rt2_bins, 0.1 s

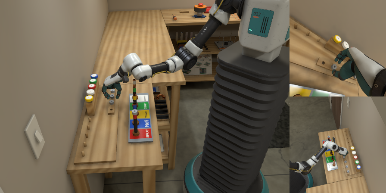R 519 -475 85, -2 -7 -100, 64 -77 4, 29, tips 15 25 124, 24 69 125, 6 69 126, -10 40 66, -22 39 59. Base. Camera 1108 364 784, -57 -59 -57, -70 71 -3

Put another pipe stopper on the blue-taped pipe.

0 127 123 122 127 128 126 177 128 128 128 128 128 128 128 128 128 128 128 128 128 128 128 128 128 128
